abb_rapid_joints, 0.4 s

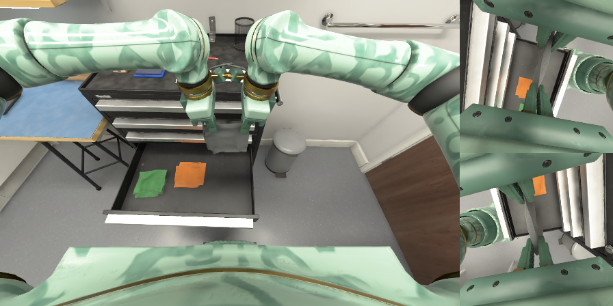R joints 97 26 -83 109 122 -106 26, 445 -40 977, 3 16 -99, 100 1 3, 10. L joints 105 28 -92 110 123 -96 21, 445 46 979, 3 -16 -99, -100 0 -3, 4. Torso joints 282. Base. Head 0 58. Camera 158 0 1303, 53 0 -85, 0 -100 0
T_ROB_R: MoveAbsJ [97.0,25.9,-82.8,109.1,122.4,-105.9,25.9], vmax, fine, tool0;
T_ROB_R: g_MoveTo 10.2;
T_ROB_L: MoveAbsJ [104.9,27.6,-91.6,109.7,123.0,-95.8,20.9], vmax, fine, tool0;
T_ROB_L: g_MoveTo 4.1;
Set_torso [282.1];
Set_base [0.0,0.0,0.0];
Set_head [-0.1,58.0];

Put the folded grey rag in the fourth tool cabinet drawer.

T_ROB_R: MoveAbsJ [96.0,26.1,-83.0,109.8,120.1,-105.3,26.0], vmax, fine, tool0;
T_ROB_R: g_MoveTo 5.7;
T_ROB_L: MoveAbsJ [103.9,27.6,-91.9,110.0,121.2,-95.2,20.9], vmax, fine, tool0;
T_ROB_L: g_MoveTo 0.7;
Set_base [0.0,0.2,0.0];
